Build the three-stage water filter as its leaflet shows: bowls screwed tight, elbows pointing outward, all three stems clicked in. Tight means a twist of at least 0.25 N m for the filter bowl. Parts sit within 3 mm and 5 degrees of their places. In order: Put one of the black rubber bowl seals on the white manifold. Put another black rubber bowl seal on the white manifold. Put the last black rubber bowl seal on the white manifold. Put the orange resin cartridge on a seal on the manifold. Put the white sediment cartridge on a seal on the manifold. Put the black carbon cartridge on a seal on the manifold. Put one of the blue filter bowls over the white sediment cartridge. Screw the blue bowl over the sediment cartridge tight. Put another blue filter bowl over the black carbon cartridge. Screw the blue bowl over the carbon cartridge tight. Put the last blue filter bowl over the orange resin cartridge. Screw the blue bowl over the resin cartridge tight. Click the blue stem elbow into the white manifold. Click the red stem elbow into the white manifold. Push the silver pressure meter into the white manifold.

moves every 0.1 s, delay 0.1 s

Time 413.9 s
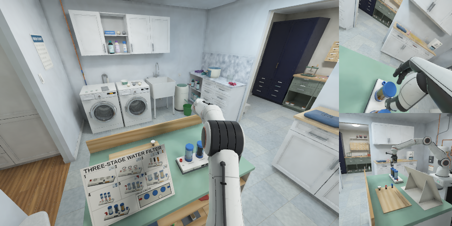C529 R577651431500600501599500516071t521512679i531624681m507586663r486557593l470556585e536563320

Rt500484497i494515496m502492466
Ri496506498m500499487
hold
Rm500500498
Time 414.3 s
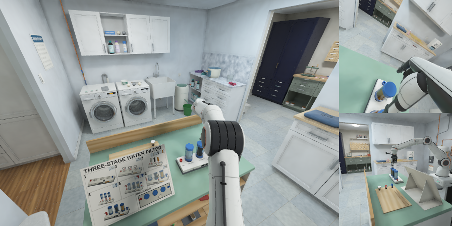C529 R577651431500600501599500516099t521485675i522648676m509562608r486557593l470556585e536563320

Rt500501500i500499500
R496498499500497501500t500506501i500494502
R491496500500493501500t500511501i500489501
R486494499500489501500t500515501i500485501
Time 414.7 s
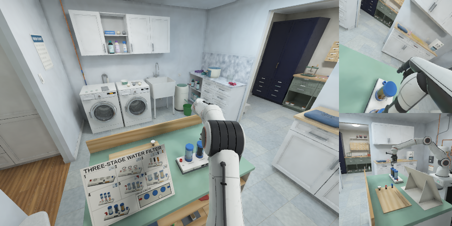C529 R575651432499600501598501521090t521491676i522642678m509562606r486557593l470556585e536562319

R482493499500486502500t500513500i500488500
R478492500501483502500t500512500i500489500
R477493500500482502500t500512500i500487500
R475495499500483502500t500513500i500488500
